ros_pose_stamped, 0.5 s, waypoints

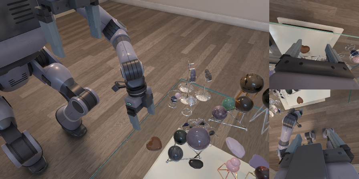R 456 21 417, 0 0 -100, 0 -100 0, 94. L 528 169 61, 21 0 -98, 2 100 1, 82. Camera 787 -199 596, -48 59 -66, 80 61 -3
right_pose: {position: {x: 0.4555, y: 0.0215, z: 0.4171}, orientation: {x: -1.000, y: 0.000, z: 0.000, w: 0.000}}
right_gripper: {position: 0.0940}
left_pose: {position: {x: 0.5279, y: 0.1685, z: 0.0610}, orientation: {x: 0.012, y: 0.994, z: 0.002, w: 0.107}}
left_gripper: {position: 0.0820}

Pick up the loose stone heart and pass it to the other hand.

left_pose: {position: {x: 0.5855, y: 0.1275, z: 0.0595}, orientation: {x: -0.011, y: 0.984, z: 0.002, w: 0.176}}
